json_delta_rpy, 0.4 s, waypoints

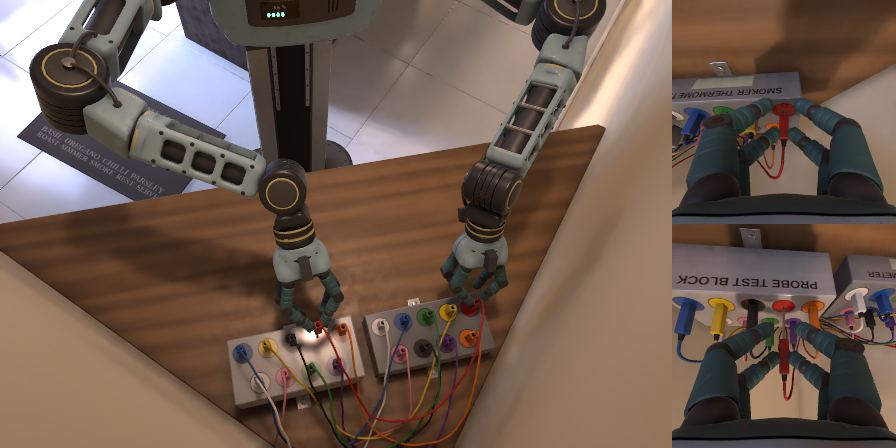R 632 -81 137, 69 6 -72, -8 100 1, 21, tips 19 -18 131, 19 19 131, -19 11 130, -19 -11 129. L 631 204 81, 47 -3 -88, 8 100 1, 21, tips 19 18 131, 19 -19 131, -19 -11 129, -19 11 129. Base. Camera 819 -126 906, -40 13 -91, 22 98 5

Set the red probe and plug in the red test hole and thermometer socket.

{"right": {"position": {"x": 0.7, "y": 0.0, "z": -0.5}, "thumb": {"thumb_x": 0.0, "thumb_y": -0.2, "thumb_z": 0.1}, "index": {"index_x": 0.0, "index_y": 0.5, "index_z": -0.2}, "middle": {"middle_x": 0.0, "middle_y": -20.1, "middle_z": -10.4}, "ring": {"ring_x": 0.0, "ring_y": 20.1, "ring_z": -10.4}}, "left": {"position": {"x": 0.0, "y": 0.3, "z": -2.9}, "rotation": {"roll": -0.6, "pitch": 0.4, "yaw": 0.0}, "grip": 0.18, "thumb": {"thumb_x": 0.0, "thumb_y": -0.1, "thumb_z": 0.0}, "index": {"index_x": 0.0, "index_y": -0.3, "index_z": 0.1}, "middle": {"middle_x": 0.0, "middle_y": 20.4, "middle_z": -10.4}, "ring": {"ring_x": 0.0, "ring_y": -20.5, "ring_z": -10.4}}, "base": {"forward": 1.2, "left": -0.1, "turn_left": 0.0}}
